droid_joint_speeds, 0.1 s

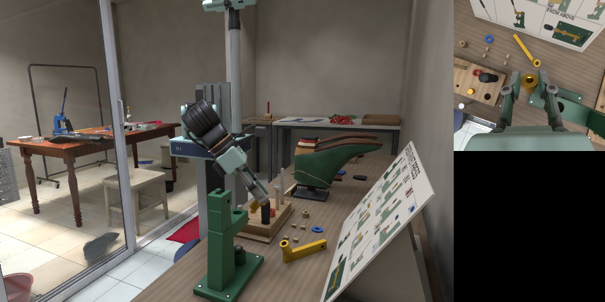R joints -33 94 195 195 36 -84 101, 714 600 165, -19 58 -79, 93 35 4, 30. Torso joints 597. Base. Camera 1337 843 420, -86 -46 -22, -46 89 -3

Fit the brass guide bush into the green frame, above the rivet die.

[0.21, -0.01, 0.003, 0.003, 0.70, 0.09, -0.08, 1.00, 0.000, 0.000, 0.000, 0.00]
